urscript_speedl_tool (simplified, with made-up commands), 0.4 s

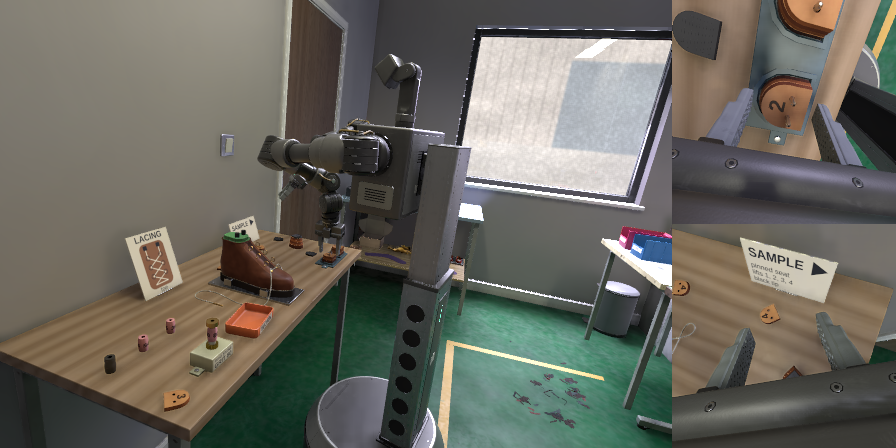R -205 317 1573, -61 78 -12, -20 0 98, 62. L 19 492 1408, 6 98 16, 94 0 -33, 60. Base. Camera 544, 2 26 97, 100 -9 0

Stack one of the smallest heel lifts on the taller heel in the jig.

right: speedl(in_tool([-0.040, -0.056, 0.199, 0.13, -0.36, -0.21]), a=5)
right: rq_move(110)
left: speedl(in_tool([-0.055, -0.142, -0.121, 0.03, 0.03, -0.15]), a=5)
left: rq_move(115)
set_base([0.000, 0.000, 0.000])
